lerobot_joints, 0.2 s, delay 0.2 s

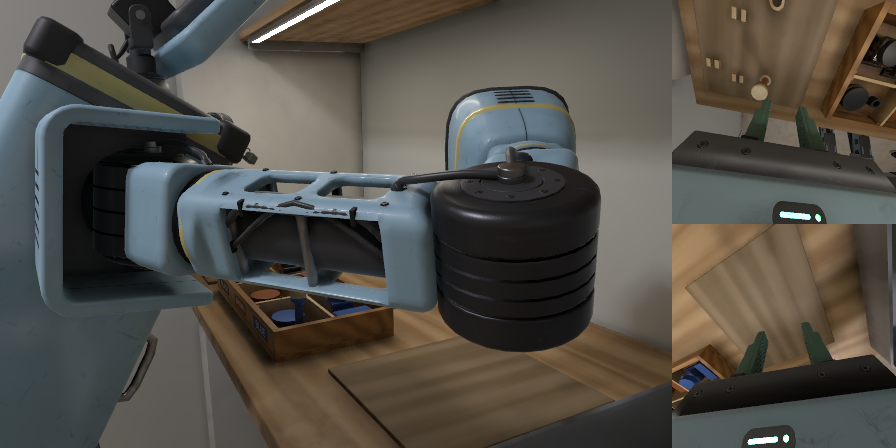R joints 114 68 -70 118 94 -104 71, 441 -341 140, 0 0 -100, -35 -94 0, 48. L joints 136 87 -92 124 -82 100 31, 376 420 146, 0 -1 -100, -12 -99 1, 36. Torso joints 352. Base. Camera -32 -761 358, 51 84 -19, 85 -53 -4
{"right_j1.pos": 113.8, "right_j2.pos": 67.7, "right_j3.pos": -69.5, "right_j4.pos": 117.6, "right_j5.pos": 93.9, "right_j6.pos": -103.6, "right_j7.pos": 70.6, "right_grip.pos": 44, "left_j1.pos": 135.8, "left_j2.pos": 87.0, "left_j3.pos": -91.8, "left_j4.pos": 124.0, "left_j5.pos": -81.6, "left_j6.pos": 100.2, "left_j7.pos": 30.7, "left_grip.pos": 32, "t1.pos": 352.0, "forward.pos": 0.0, "left.pos": 0.0, "turn_left.pos": 0.0}

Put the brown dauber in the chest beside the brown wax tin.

{"right_j1.pos": 113.8, "right_j2.pos": 67.7, "right_j3.pos": -69.6, "right_j4.pos": 117.6, "right_j5.pos": 93.9, "right_j6.pos": -103.6, "right_j7.pos": 70.6, "right_grip.pos": 44, "left_j1.pos": 132.7, "left_j2.pos": 90.3, "left_j3.pos": -92.7, "left_j4.pos": 119.9, "left_j5.pos": -85.4, "left_j6.pos": 97.8, "left_j7.pos": 22.8, "left_grip.pos": 32, "t1.pos": 352.0, "forward.pos": 0.0, "left.pos": 0.2, "turn_left.pos": 0.0}
